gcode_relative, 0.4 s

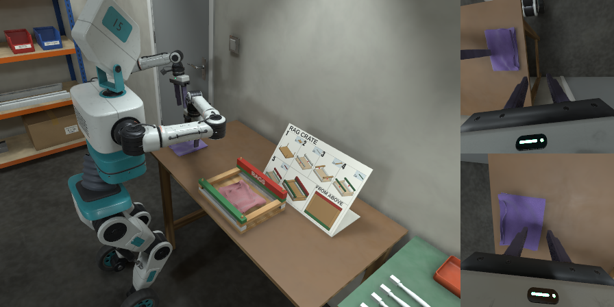R 435 17 64, 0 10 -100, -1 -100 -10, 52. L 506 251 163, 1 -14 -99, -10 98 -14, 50. Base. Camera -269 -1211 941, 51 66 -56, 81 -59 4

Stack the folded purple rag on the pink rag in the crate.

T1 G91 G1 X0.4 Y1.4 Z-9.9
T2 G91 G1 X-0.7 Y-0.1 Z0.0 A0.2 B0.2 C0.0 S49.8
